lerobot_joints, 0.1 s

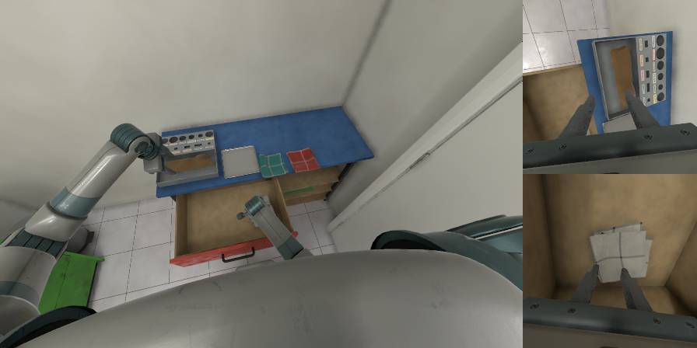R joints -1 -5 -24 84 -20 -79 118, 444 -98 674, 20 -19 -96, 98 0 20, 46. L joints 37 39 -44 110 40 -92 -44, 623 258 983, 35 -2 -94, 94 0 35, 63. Torso joints 896. Base. Head -12 58. Camera 122 -12 1607, 51 -11 -85, -21 -98 0
{"right_j1.pos": -1.4, "right_j2.pos": -4.5, "right_j3.pos": -24.3, "right_j4.pos": 84.5, "right_j5.pos": -19.6, "right_j6.pos": -79.2, "right_j7.pos": 117.7, "right_grip.pos": 36, "left_j1.pos": 37.0, "left_j2.pos": 39.3, "left_j3.pos": -44.4, "left_j4.pos": 110.2, "left_j5.pos": 40.1, "left_j6.pos": -92.1, "left_j7.pos": -43.5, "left_grip.pos": 50, "t1.pos": 896.4, "forward.pos": 0.0, "left.pos": 0.0, "turn_left.pos": 0.0, "pan.pos": -12.0, "tilt.pos": 58.1}

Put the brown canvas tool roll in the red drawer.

{"right_j1.pos": -1.7, "right_j2.pos": -4.5, "right_j3.pos": -24.3, "right_j4.pos": 86.0, "right_j5.pos": -19.8, "right_j6.pos": -80.1, "right_j7.pos": 117.3, "right_grip.pos": 36, "left_j1.pos": 37.0, "left_j2.pos": 39.2, "left_j3.pos": -44.4, "left_j4.pos": 110.2, "left_j5.pos": 40.1, "left_j6.pos": -92.1, "left_j7.pos": -43.5, "left_grip.pos": 50, "t1.pos": 896.4, "forward.pos": 0.0, "left.pos": 0.1, "turn_left.pos": 0.0, "pan.pos": -12.0, "tilt.pos": 58.1}
